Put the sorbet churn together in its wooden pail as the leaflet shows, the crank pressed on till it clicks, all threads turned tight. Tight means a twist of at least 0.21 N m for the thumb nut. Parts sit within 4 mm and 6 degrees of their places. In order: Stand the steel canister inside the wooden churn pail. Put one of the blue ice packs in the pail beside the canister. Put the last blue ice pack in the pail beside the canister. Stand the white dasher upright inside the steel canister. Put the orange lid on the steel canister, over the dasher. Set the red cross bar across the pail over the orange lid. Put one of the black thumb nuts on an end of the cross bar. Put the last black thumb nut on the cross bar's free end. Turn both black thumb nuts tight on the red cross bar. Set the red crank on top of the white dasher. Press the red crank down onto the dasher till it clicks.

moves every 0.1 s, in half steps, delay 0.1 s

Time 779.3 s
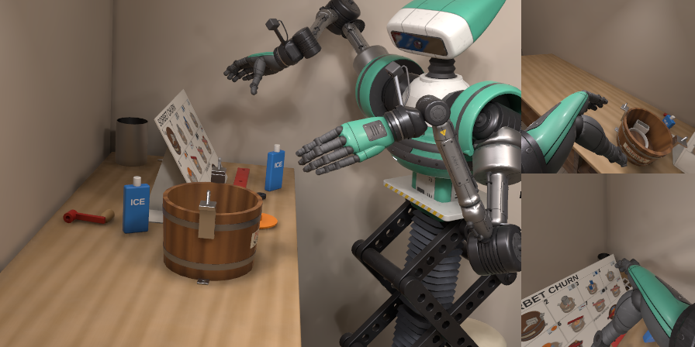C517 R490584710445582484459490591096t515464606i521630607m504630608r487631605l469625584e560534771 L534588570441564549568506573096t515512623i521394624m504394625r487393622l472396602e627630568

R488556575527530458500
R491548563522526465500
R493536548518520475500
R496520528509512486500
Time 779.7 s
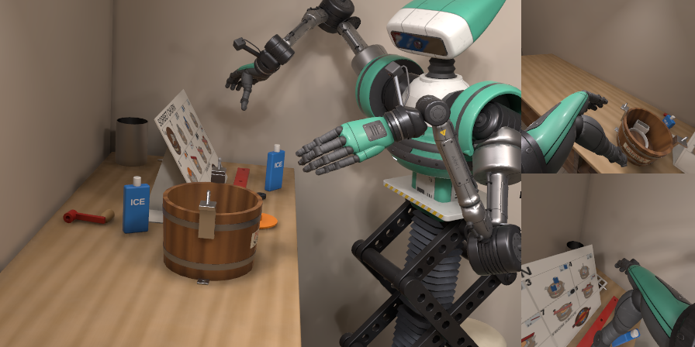C517 R489598727472596510476483595096t515464606i521630607m504630608r487631605l469625584e554533764 L534589570441564549568506573096t515512623i521394624m504394625r487393622l472396602e627630568

R500508511504504496500
R501500501501500499500
hold
hold
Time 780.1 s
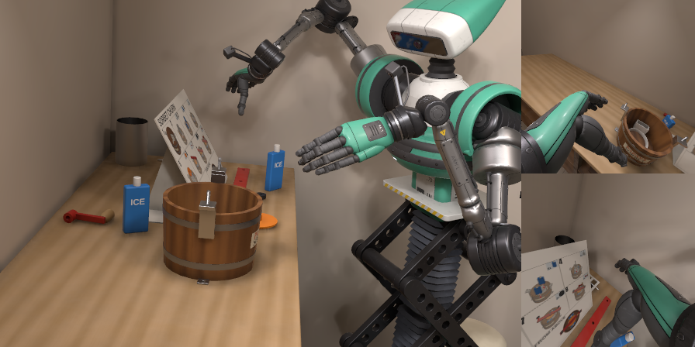C517 R489599730476596514478481596096t515464606i521630607m504630608r487631605l469625584e553533764 L534588570441564549568506573096t515512623i521394624m504394625r487393622l472396602e627630568

hold
B503500503
B510501510
B519503518
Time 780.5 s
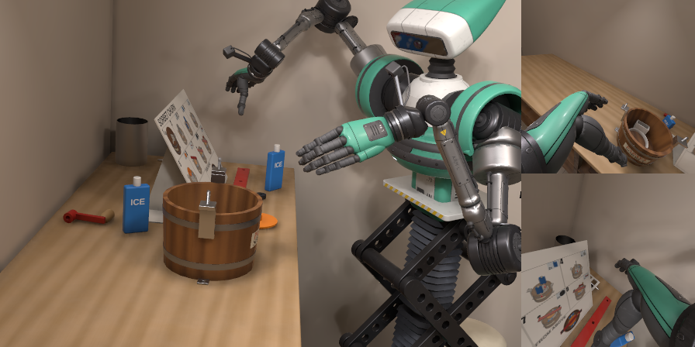C517 R488599728476596514477481595096t515464606i521630607m504630608r487631605l469625584e551533762 L534588569440564548567507574096t515512623i521394624m504394625r487393622l472396602e626630568

B524504523
B522504521
B513502513
hold
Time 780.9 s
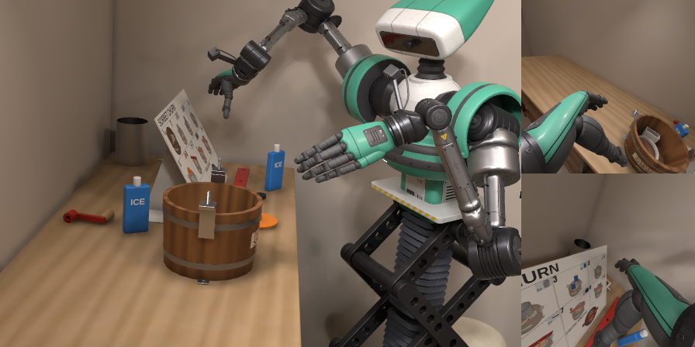C517 R476600715476596513472481594096t515464606i521630607m504630608r487631605l469625584e541533755 L531589559438564546563506578096t515512623i521394624m504394625r487393622l472396602e625630564

hold
hold
hold
hold
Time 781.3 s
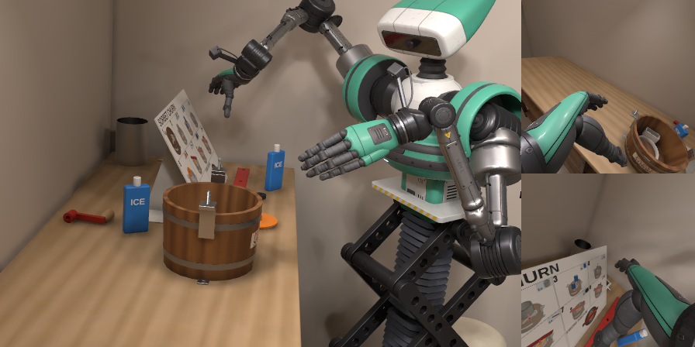C517 R478599717475596512472481594096t515464606i521630607m504630608r487631605l469625584e540533754 L533588561437564545563507578096t515512623i521394624m504394625r487393622l472396602e625630564

hold
hold
hold
hold
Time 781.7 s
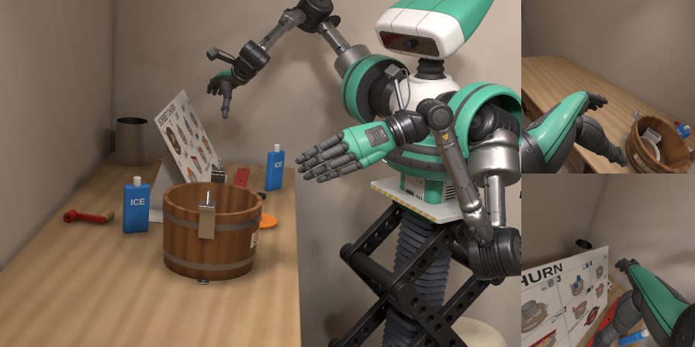C517 R477599716476596513472481594096t515464606i521630607m504630608r487631605l469625584e539533754 L532589560438564545563506578096t515512623i521394624m504394625r487393622l472396602e625630564

hold
hold
R494494503497500500500
R481484512493500501500
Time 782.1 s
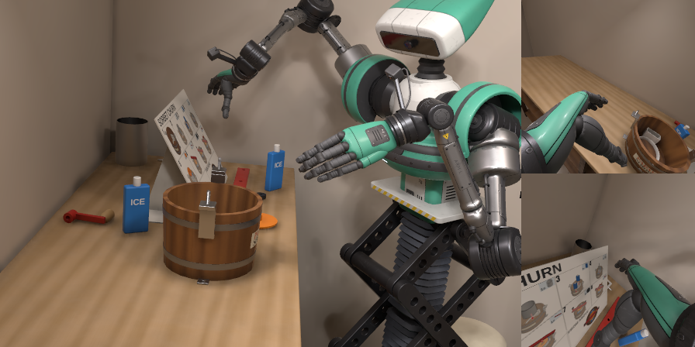C517 R477599716476596512472481594096t515464606i521630607m504630608r487631605l469625584e540533754 L532589560438564545563506578096t515512623i521394624m504394625r487393622l472396602e625630564

R465472525487498504500
R451458538481496507500
R439448552479494509500
R432440568474492511500e532540557
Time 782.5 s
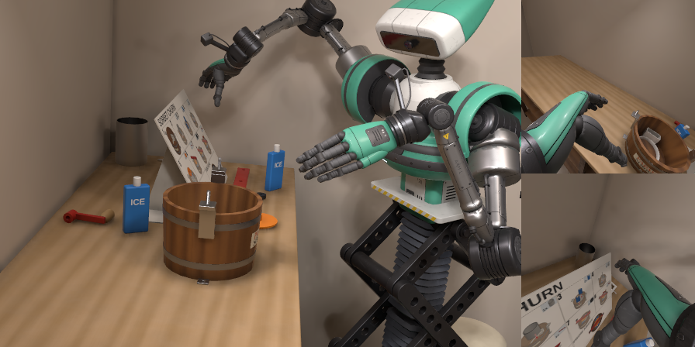C517 R468591722472596500470491595096t515464606i521630607m504630608r487631605l469625584e544538763 L533589560438564545563506578096t515512623i521394624m504394625r487393622l472396602e625630564

R426438582473490515500
R424440594473488518500
R425448604475484518500
R427460606480482519500
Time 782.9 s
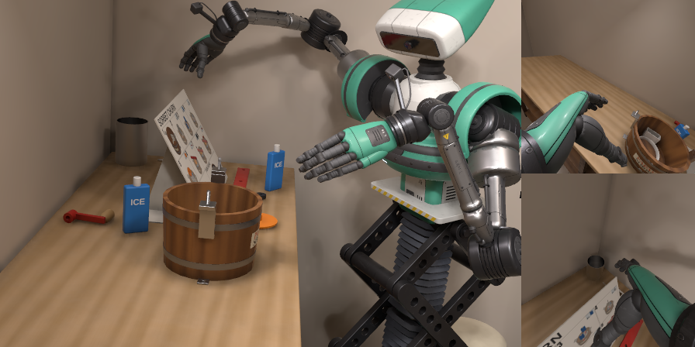C517 R454581737465592481463505593096t515464606i521630607m504630608r487631605l469625584e548547772 L533588560438564545563506578096t515512623i521394624m504394625r487393622l472396602e625631564

R429476600484480521500
R431492587488478519500e490590521
R433502572492478518500e477588508
R435510553497478517500e469578496
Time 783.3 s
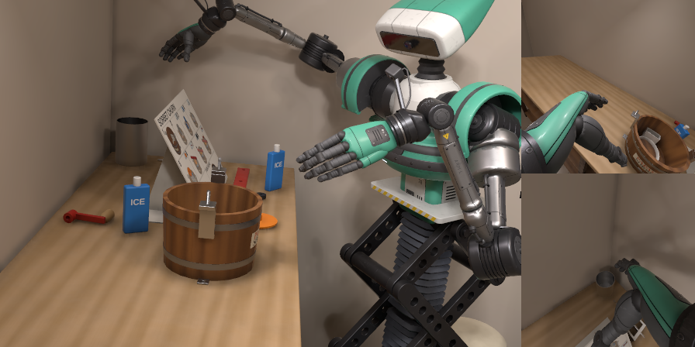C517 R438576758457583464446509584096t515464606i521630607m504630608r487631605l469625584e547568779 L533588560438564545563506578096t515512623i521394624m504394625r487393622l472396602e625630564

R440514535501480516500e471566489
R447516520504482513500e469552485
R456510509505486511500e471534484
R465508500504490510500
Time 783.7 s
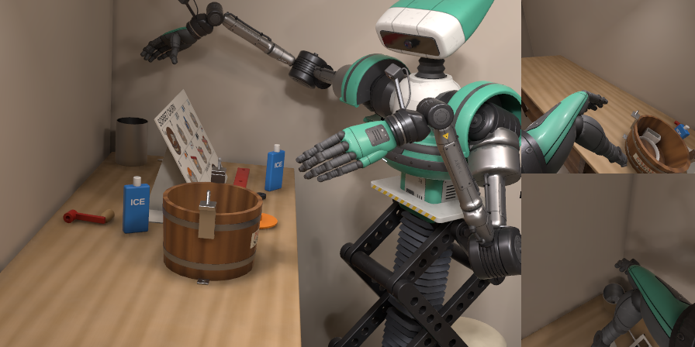C517 R427579763456580459435503576096t515464606i521630607m504630608r487631605l469625584e541579776 L532588560438564545563506578096t515512623i521394624m504394625r487393622l472396602e626630564

R477506499504494507500
R489502500
hold
R501498499500500500500
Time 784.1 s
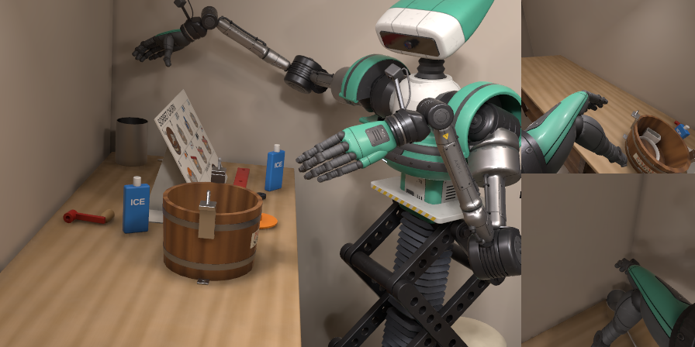C517 R424580763454579459433500574096t515464606i521630607m504630608r487631605l469625584e539582775 L532588560438564545563506578096t515512623i521394624m504394625r487393622l472396602e625630564

hold
hold
R491524511t500503503i500497503m500497503r500496503l501497504
R484550524t500509508i500491508m500491508r500490508l502492509
R474578536t500512510i500488510m500488510r500488510l502491510
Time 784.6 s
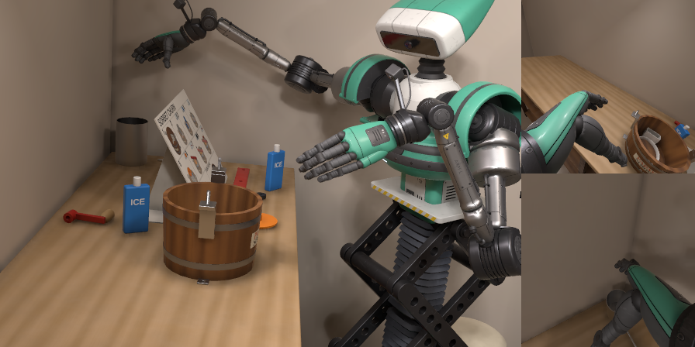C517 R423583764455579459433500574096t515465608i521628609m504629610r487629606l470623586e539582775 L533589560438564545563506578096t515512623i521394624m504394625r487393622l472396602e625630564

R468592544i500497502m500499500r500495504l501497504
R463604546t500515507i500491503m500496500r500496503l501497502
R463604549500500500500t500497497i500497502m500497502
R466598543t500495497m500497503
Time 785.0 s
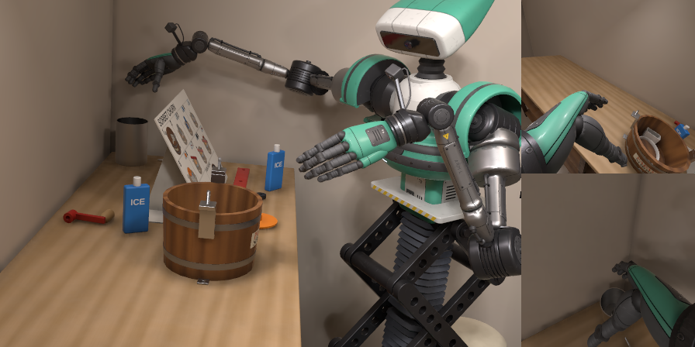C517 R417602772455579458432500574096t515481619i521617616m504621615r487620614l472614595e539584775 L533589560438564545563506578096t515512623i521394624m504394625r487393622l472396602e625630564

R471586539t500495497m500498503
R477566531t500504503i500498501m500499501
R482548522t501522508i500487505m500493502
R490526512500500500500t500500501i501500500m500499501
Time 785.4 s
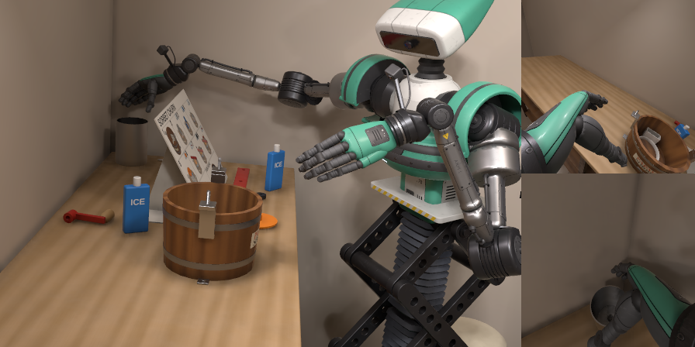C517 R411618780455579458432500573096t515478617i521616618m504618618r487618615l473612597e534592769 L532589560438564545563506578096t515512623i521394624m504394625r487393622l472396602e625630564

Rt500495498i500504499
Ri500507497
hold
hold
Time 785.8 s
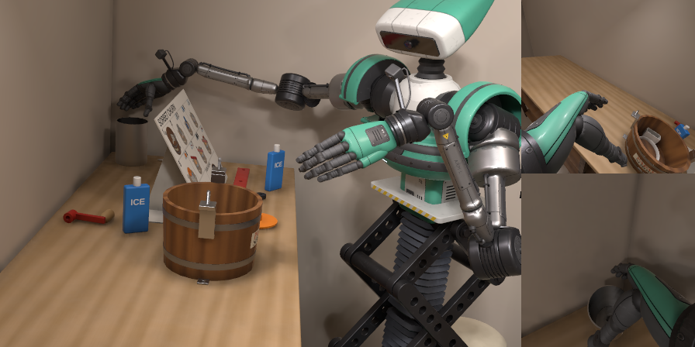C517 R410621781455579458432500573096t515477617i521617618m504617619r487618615l473612597e532594767 L533588560438564545563506578096t515512623i521394624m504394625r487393622l472396602e625630564

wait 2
R500512500
R499528501
R499540501
R499540501
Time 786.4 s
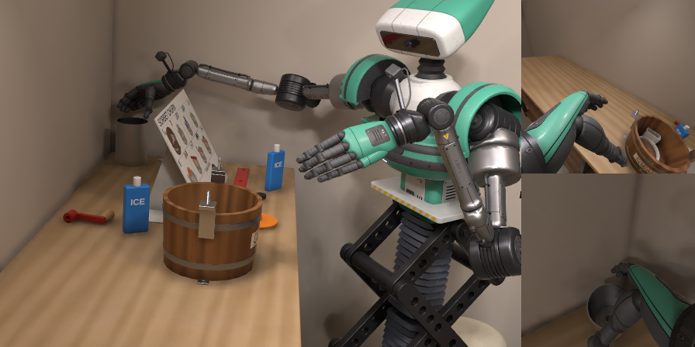C517 R410623781455579458432500573096t515477617i521617617m504617619r487618615l473612597e532595767 L533589560438564545563506578096t515512623i521394624m504394625r487393622l472396602e625630564

R500534500
R500526500
R501516499
hold
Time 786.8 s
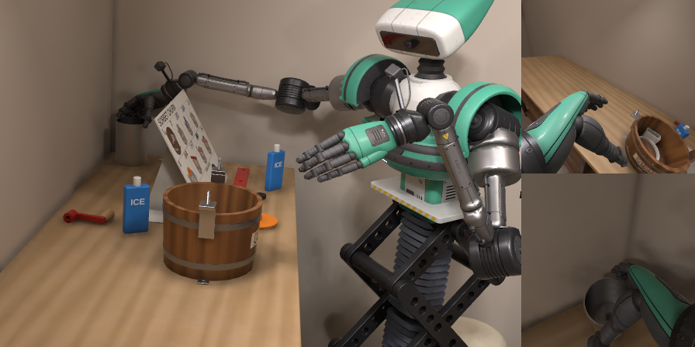C517 R410631781455579458432500573096t515477617i521617617m504617619r487618615l473612597e532597766 L532589560438564545563506578096t515512623i521394624m504394625r487393622l472396602e625630564

R500498500
hold
hold
hold
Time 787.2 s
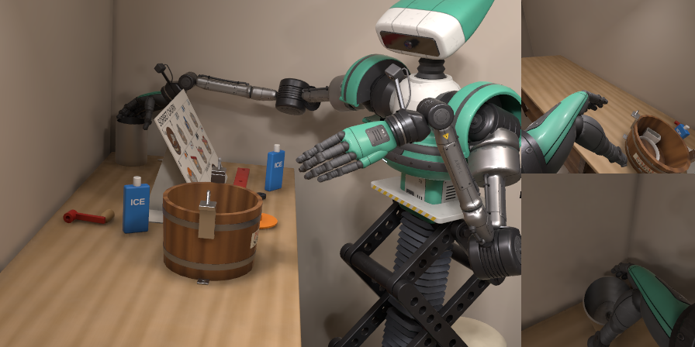C517 R410631781455579458432500573096t515477617i521617617m504617619r487618615l473612597e532597766 L533589560438564545563506578096t515512623i521394624m504394625r487393622l472396602e625630564

Rt500502501i500497502m500497502r500497502l499492506
Rt500509505i500492505m500491505r500491505l499487508
Rt500512506i500488507m500488506r500487506l500486508
Ri500488506m500488504r500488504l500492504
Rt500509503i500487503m500489501r500490502l500498501
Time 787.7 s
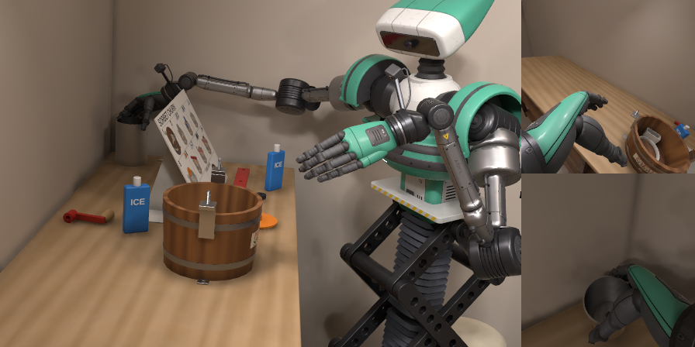C517 R410631781455579458432500573096t515486622i521608623m504607624r488608620l472598605e532597766 L533589560438564545563506578096t515512623i521394624m504394625r487393622l472396602e625630564

Rt500510502i500499500m500489500r500490501l500499501
Rt500508502i499498501m500498501r500497500l500502499
Rt501531504i499487504m500493502l500502499
Rt502553499i499472505m500485501r500496501
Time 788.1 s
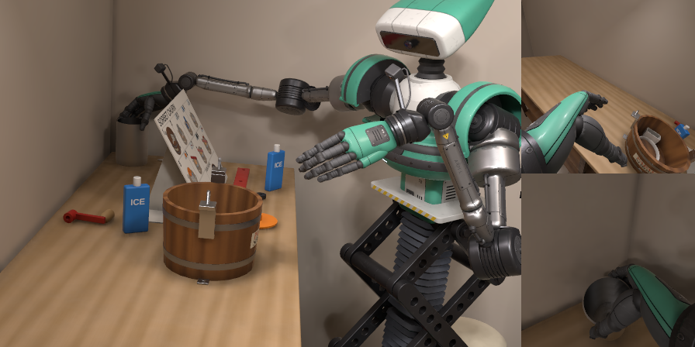C517 R410631781455579458432500573096t515491624i521605625m504603625r487600621l472596606e532597766 L533589560438564545563506578096t515512623i521394624m504394625r487393622l472396602e625630564

Rt503560495i499467504m501481500r500493501
Rt502561494i498463503m501476498r501489501l500502499
Rt502561494i498462503l500499501
hold
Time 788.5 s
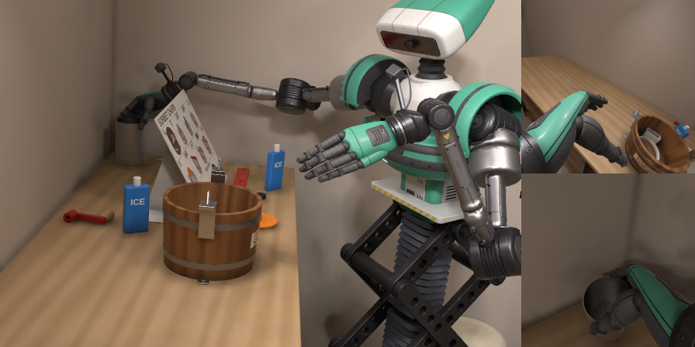C517 R410630781455579458432500573094t516494624i522604625m503602625r487599621l473596606e532597766 L533589560438564545563506578096t515512623i521394624m504394625r487393622l472396602e625630564

Ri498464503
hold
R499496501
R499482501t500562495
R499462496
R503440486499498501500
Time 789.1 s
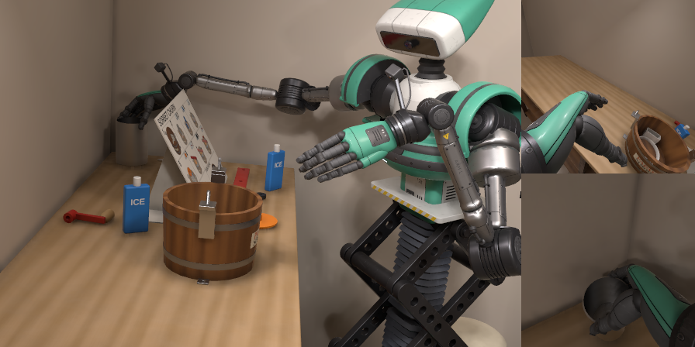C517 R410629781455579458432501573095t515493624i522603625m503602625r487599621l473595607e532596766 L532589560438564545563506578096t515512623i521394624m504394625r487393622l472396602e625630564

R507428461500496503500e511476517
R510426427501494501500t501557494m503472499r502488501e514476520
R513432397500490500500e511482514
R513436386500488500500e503490506
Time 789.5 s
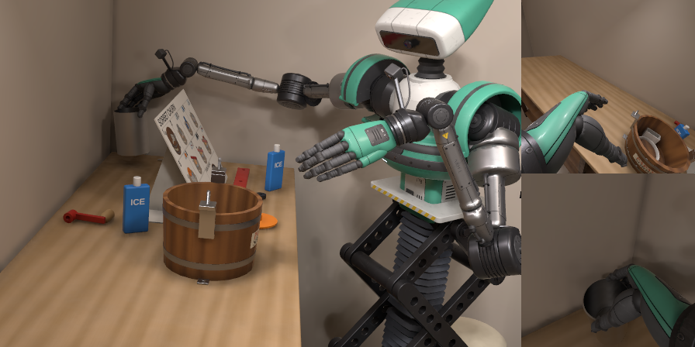C517 R411618773455579457431500572087t515497625i522594627m502604625r486599621l473595607e534593769 L532588560438564545563506578096t515512623i521394624m504394625r487393622l472396602e625630564

R510430386499488501500e493494496
R510432386499490501500t499553493i499491499r502487502e483500485
R512430384499490501500t497545495i500501500m503469499r502487502e475502477
R512430384500488500500t495540497i500505500m503470499r502488502
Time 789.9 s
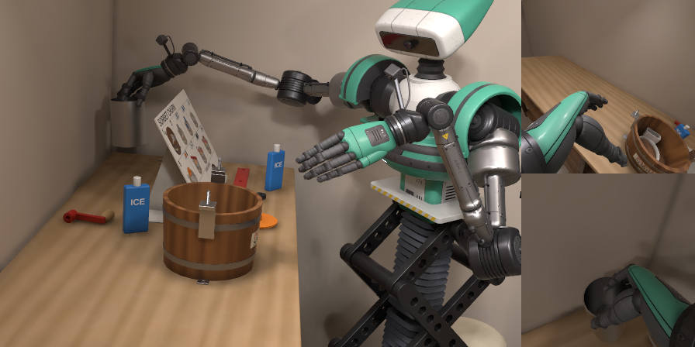C517 R413605750459579454426500567071t517502626i520568628m503608624r487603621l473595607e533592768 L532589560438564545563506578096t515512623i521394624m504394625r487393622l472396602e625630564

R512430384500488500500t495536498i500507501m503472500r502488502
R512432384500488500500t495533499i500507501r502488502
R516432386500488500500t496532499r502488502
R519432386500488500500t497531500i500503500
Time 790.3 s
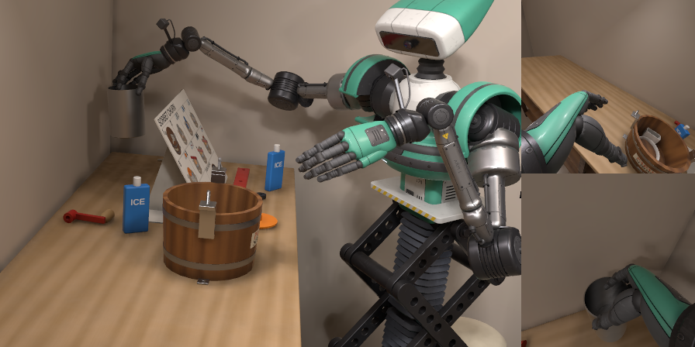C517 R415592727462579451421500561076t514501626i520575629m504608624r487604621l473595607e526593760 L532589560438564545563506578096t515512623i521394624m504394625r487393622l472396602e625630564

R520432387500488500500t497528500i500503499m502474500r501489502
R524432386500486500500t498526501i500503500
R527432389500484500500t499527501
R530432389500484500500t500538499i500496500m501472500r501489502e469470441
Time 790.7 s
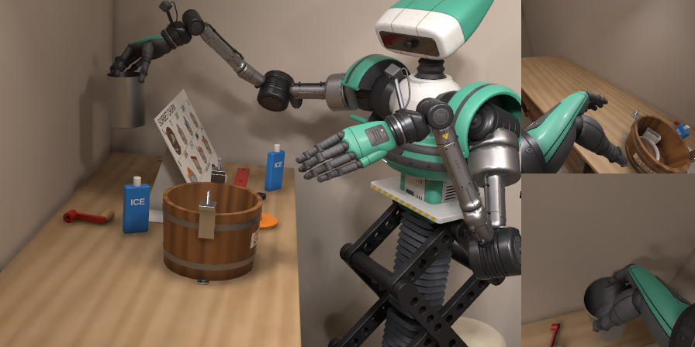C517 R419579703467579449416500554079t512499626i520579629m504607624r488603621l473595607e517591748 L532589560438564545563506578096t515512623i521394624m504394625r487393622l472396602e625630564

R530432389501484499500t502549496i500488499m501470499r501488502
R530430389501484499500t502552495i500488499m501469499r501487502
R533434389501484499500t504555488i500485494m501460497r501488502l500497501
R535438392500484500500t502551489i500492495m501461497l500491502
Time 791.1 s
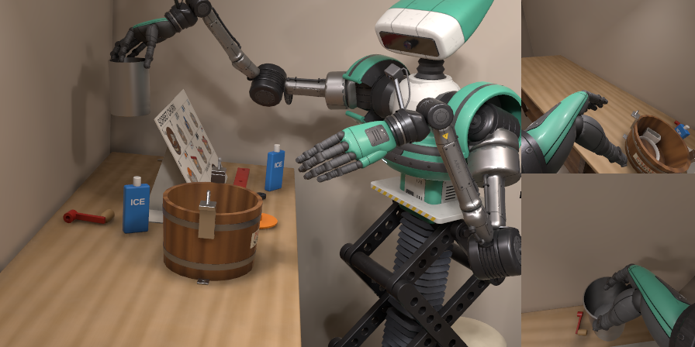C517 R425564678474580446410500543072t514500626i520568628m504607624r487603621l473595607e510582731 L532589560438564545563506578096t515512623i521394624m504394625r487393622l472396602e625630564

R542452394500482503500t501547490i500499497r501488502
R551466399500478506500i500505500
R565488405498474507500t499546492i500505501e499508479
R576506411497470511500t498542494i500505501m502467499l500500501e500526494
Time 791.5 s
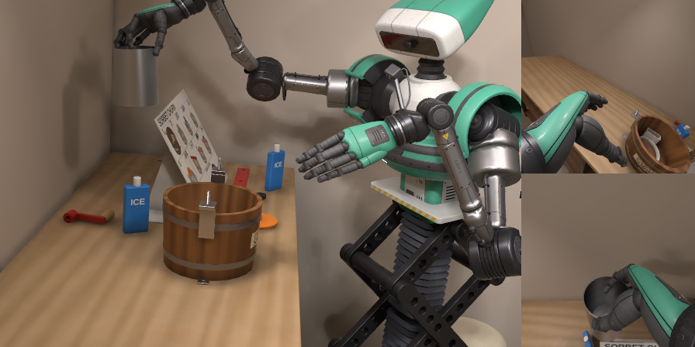C517 R433556658479580443405498532069t516501625i520564624m503607624r487602622l472588608e509579722 L532589560438564545563506578096t515512623i521394624m504394625r487393622l472396602e625630564

R584524414495468513500t498538495i500506501m502468499r502489502e503542503
R588536416495468513500t497535496i500505501r502490502l501498501e504550504
R590542417497470511500t497534497i500504501m502464499l501499500
R588548416498472507500m502465498
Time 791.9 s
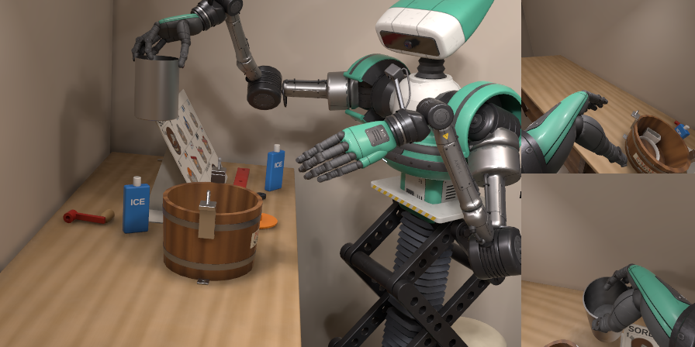C517 R449560640485577438401491512074t515500624i520570625m503607625r487602622l472588609e509586721 L532589560438564545563506578096t515512623i521394624m504394625r487393622l472396602e625630564

R583552416499476501500t498534498i500502500m502471499r501492501
R577558416502482496500t499532498i500502500l500499500
R573564414502486493500t499533498m501468498
R572564416503488492500t500535498i500499500l500498501
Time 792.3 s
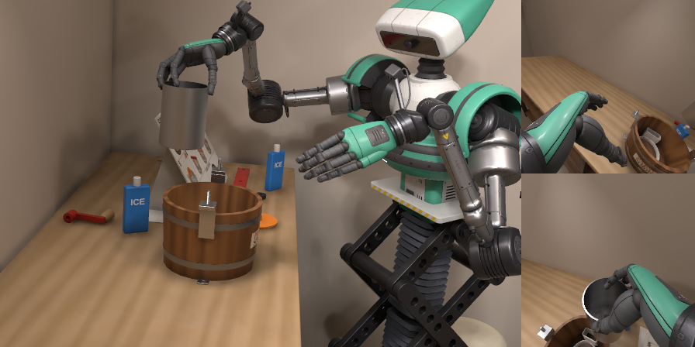C517 R466571623494577436401489496076t513498624i520573625m504605625r487601622l472588609e510594717 L532589560438564545563506578096t515512623i521394624m504394625r487393622l472396602e625630564

R566564424503490489500t500534498i500499500l500498501e508522459
R555560436503492492500e507518466
R541552453502494493500t500532499i500501500m501471499l501500500
R526546470
